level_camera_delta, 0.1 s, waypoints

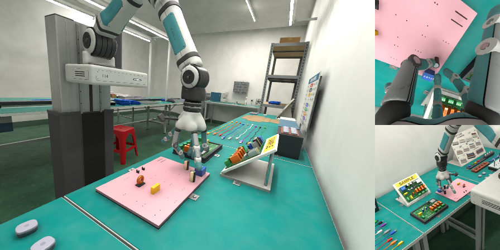R 20 221 539, -1 100 0, 83 0 55, 26, tips 0 -21 146, 113 -36 129, 12 17 147, -12 17 146, -110 -36 132. Base. Camera 275, 2 22 98, 100 -9 0

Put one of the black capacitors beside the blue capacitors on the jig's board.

R500503497499506499499t500500500i499500501m500500500r500500500l496499496 B500500500
